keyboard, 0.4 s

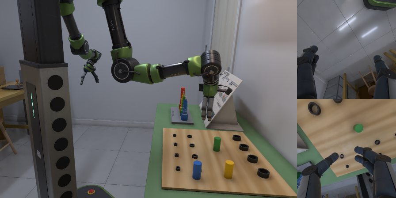R 259 293 842, 0 100 -1, -40 -1 -92, 37, tips 0 -27 145, 12 27 147, -12 27 146. L -491 335 1744, 0 100 0, -70 0 -71, 126, tips 0 75 145, 12 -74 147, -12 -74 147. Base. Camera 433, 1 26 97, 100 -2 0

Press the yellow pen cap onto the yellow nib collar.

R> d7 f15 s93
